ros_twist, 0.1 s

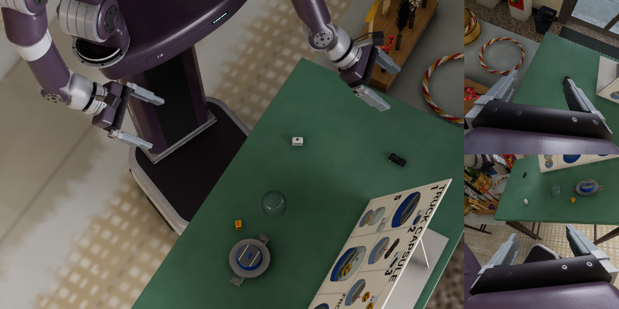R 261 -204 205, 50 56 -66, 62 -76 -18, 94. L 493 282 137, 60 42 -68, 57 -82 -1, 94. Camera 1112 -473 1614, -42 22 -88, 60 80 -8

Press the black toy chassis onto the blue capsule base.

right_twist: {linear: {x: -0.004, y: -0.003, z: -0.088}, angular: {x: 0.00, y: 0.00, z: 0.00}}
right_gripper: {position: 0.094}
left_twist: {linear: {x: -0.001, y: -0.002, z: -0.098}, angular: {x: 0.00, y: 0.00, z: 0.00}}
left_gripper: {position: 0.094}
